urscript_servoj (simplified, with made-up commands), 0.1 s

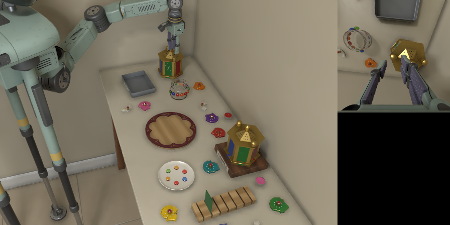R joints -27 105 81 73 82 102 150, 821 -101 961, 4 3 -100, 30 95 4, 36. Torso joints 605. Base. Camera -213 -1068 1775, 54 52 -66, 70 -71 2
servoj([-0.4759, 1.8246, 1.4092, 1.2706, 1.4240, 1.7883, 2.6206])
rq_move(179)
set_torso([0.605])
set_base([0.000, 0.000, 0.0000])

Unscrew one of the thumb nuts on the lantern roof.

servoj([-0.4593, 1.8087, 1.4069, 1.2116, 1.4023, 1.8045, 2.6737])
rq_move(177)
set_base([0.000, 0.000, -0.0001])
